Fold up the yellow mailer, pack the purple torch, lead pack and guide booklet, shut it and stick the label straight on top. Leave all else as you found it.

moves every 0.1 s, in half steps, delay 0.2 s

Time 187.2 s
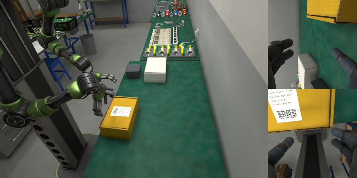C538 R439651406493600502478500402072t500455645i512544647m488545647e357619374 L444660467588542480459591510073t500546646i512455646m488456646e336593524

hold
hold
hold
hold
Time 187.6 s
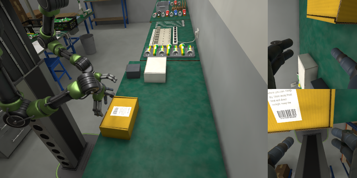C538 R439651405493600502478500402072t500455645i512544647m488545647e357619374 L444660467588542480459591510073t500546646i512455646m488456646e336593524

hold
hold
hold
hold
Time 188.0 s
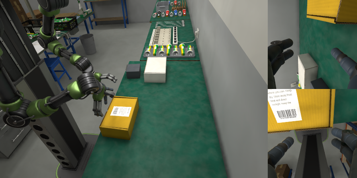C538 R439651405493600502478500402072t500455645i512544647m488545647e357619374 L444660467588542480459591510073t500546646i512455646m488456646e336593524

done
